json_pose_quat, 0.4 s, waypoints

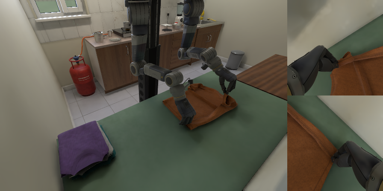R 467 -189 819, -4 0 -100, 100 -2 -4, 0, tips 14 43 125, 20 49 125, 5 47 126, -12 47 122, -28 49 110. L 496 104 901, 26 3 -97, -95 -14 -26, 0, tips 12 -40 125, 17 -53 126, 3 -45 124, -13 -47 122, -28 -49 110. Base. Camera 733 -627 1354, -66 44 -61, 57 82 -2
{"right": {"position": [0.467, -0.189, 0.819], "rotation": [0.014, -0.714, -0.700, 0.015], "gripper": 0.000, "thumb": [0.014, 0.043, 0.125], "index": [0.020, 0.049, 0.125], "middle": [0.005, 0.047, 0.126], "ring": [-0.012, 0.047, 0.122], "little": [-0.028, 0.049, 0.110]}, "left": {"position": [0.496, 0.104, 0.901], "rotation": [0.098, -0.750, 0.648, -0.088], "gripper": 0.000, "thumb": [0.012, -0.040, 0.125], "index": [0.017, -0.053, 0.126], "middle": [0.003, -0.045, 0.124], "ring": [-0.013, -0.047, 0.122], "little": [-0.028, -0.049, 0.110]}, "base": [0.000, 0.000, 0.000]}

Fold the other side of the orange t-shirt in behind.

{"right": {"position": [0.467, -0.193, 0.819], "thumb": [0.017, 0.064, 0.115], "index": [0.020, 0.039, 0.121], "middle": [0.005, 0.041, 0.122]}, "left": {"position": [0.472, 0.106, 0.880], "rotation": [0.120, -0.762, 0.629, -0.100], "thumb": [0.018, -0.068, 0.114], "index": [0.020, -0.035, 0.119], "middle": [0.004, -0.042, 0.122], "little": [-0.028, -0.050, 0.110]}}
